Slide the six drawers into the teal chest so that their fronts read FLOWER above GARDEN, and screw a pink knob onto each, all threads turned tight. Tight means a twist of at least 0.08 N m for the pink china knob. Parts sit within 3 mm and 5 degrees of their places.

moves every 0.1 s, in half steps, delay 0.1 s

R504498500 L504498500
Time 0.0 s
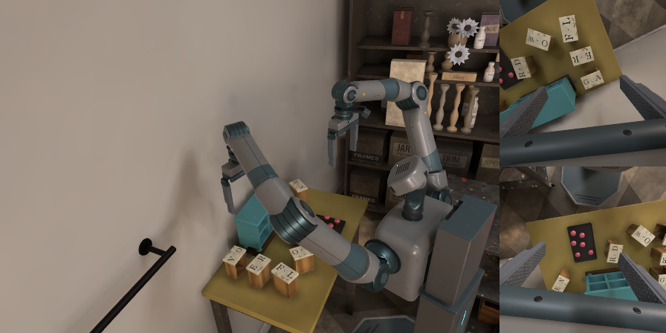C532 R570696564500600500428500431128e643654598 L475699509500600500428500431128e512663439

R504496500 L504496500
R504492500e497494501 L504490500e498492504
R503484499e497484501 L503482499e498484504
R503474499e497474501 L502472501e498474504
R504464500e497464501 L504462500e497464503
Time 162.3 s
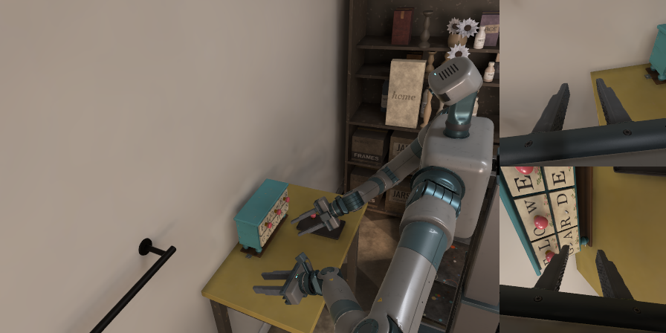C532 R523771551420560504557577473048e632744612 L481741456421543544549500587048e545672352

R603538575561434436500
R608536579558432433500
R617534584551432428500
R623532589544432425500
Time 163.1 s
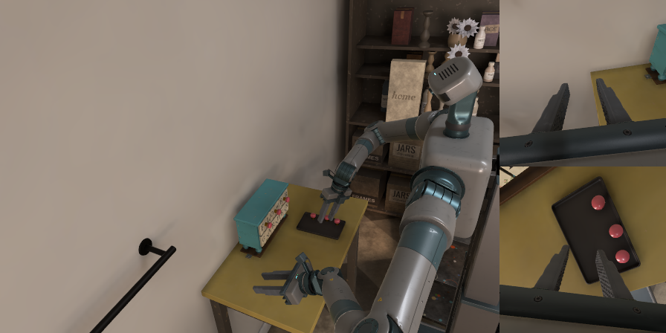C532 R558782574479598503583516554048e626708638 L481741456421543544549500587048e545671352

R559508535498468462500
R531504519498480478500
R514502508
hold
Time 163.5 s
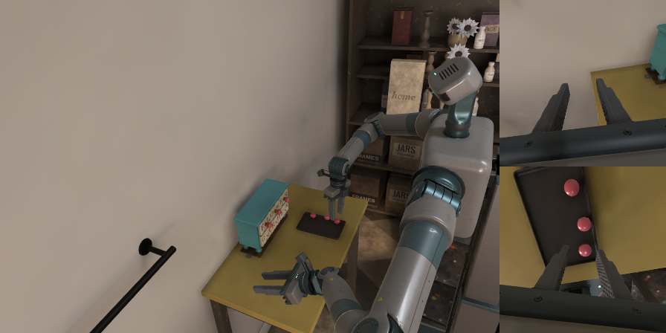C532 R568784579499600500573501568048e626704640 L481741456421543544549500587048e545671352

hold
hold
R504516502498500499500
R506534500
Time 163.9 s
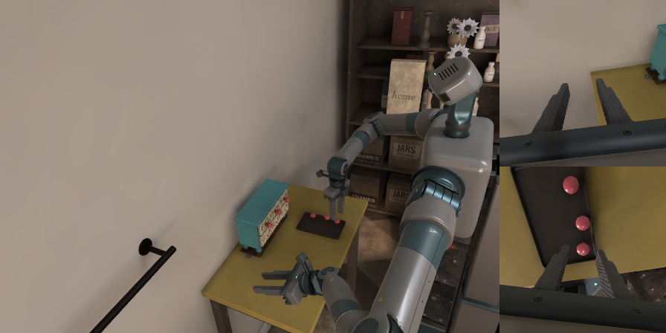C532 R568784579500600500572500569048e626704640 L481741456421543544549500587048e545671352

R506548500
R504548500
R502538501
R502526501
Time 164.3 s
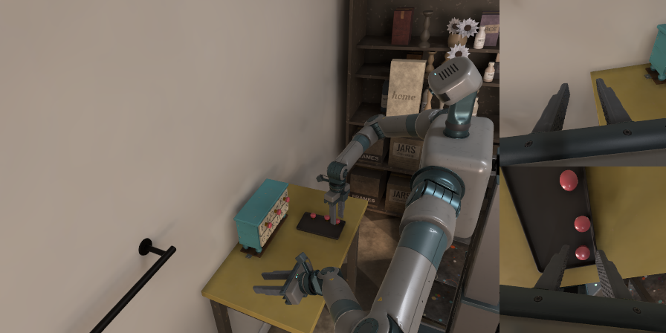C532 R568792579501600500572500569048e627708639 L481741456421543544549500587048e545671352

hold
R504504502499500502470
hold
hold
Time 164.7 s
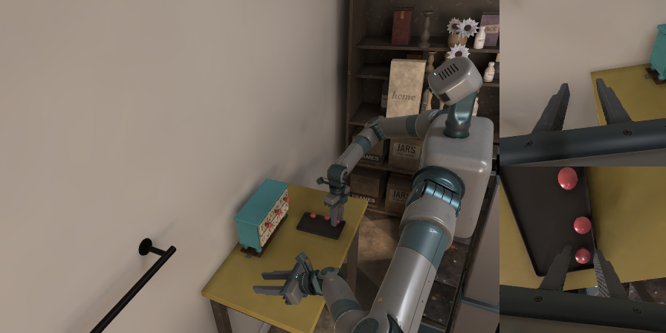C532 R568793579500600499572500569025e627709638 L481741456421543544549500587048e545671352

hold
hold
R501496498500496500492
R498492495501488503500
R487480484502466512500
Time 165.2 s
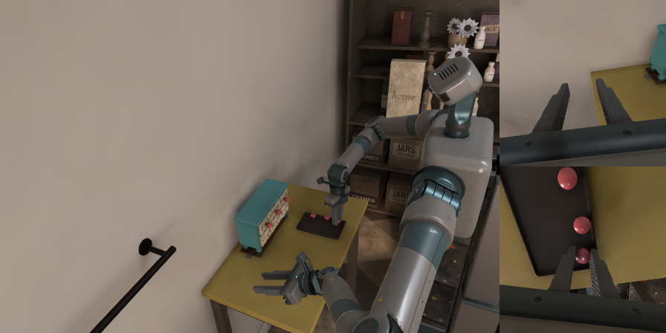C532 R568793579500600499571500571025e627709638 L481741456421543544549500587048e545671352

R473472470505442524500
R455464458509422536500
R437464448514412545500
R422464442520406551500
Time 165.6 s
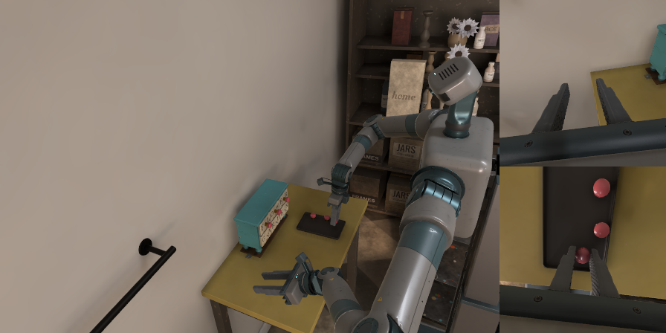C532 R562789574484599501540506591025e625707638 L481741456421543544549500587048e545671352

R410466440527406554500
R400468438537410558500
R391468438542414560500
R384470440552422562500
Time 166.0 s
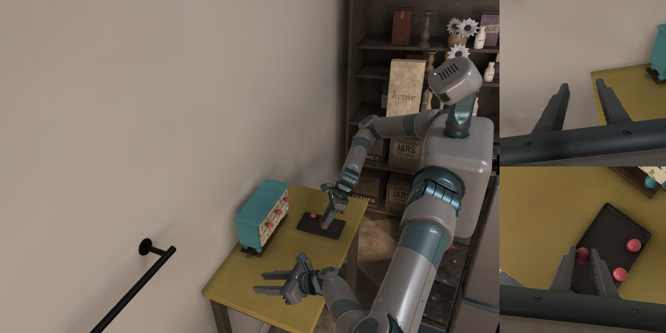C532 R543783563450586503485488598025e617707635 L481741456421543544549500587048e545671352

R379472442561428562500
R376474443573438560500
R373476446582448557500
R375478451591462552500
